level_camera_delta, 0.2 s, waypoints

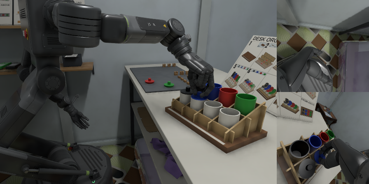R 205 225 604, 3 100 -1, 81 -3 -59, 9, tips 15 34 124, 24 58 125, 6 58 125, -10 43 56, -22 42 51. L -376 681 1220, 81 48 -32, 22 -77 -60, 96, tips 15 12 123, 21 -106 124, 4 -106 125, -13 -107 122, -28 -104 102. Base. Camera 1091, 0 34 94, 100 1 0

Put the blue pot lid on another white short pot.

R500501500500500500506t500497500i500503500m500504500r500500500l501500501 L500500500t500500500i500500500m500500500 B500500500
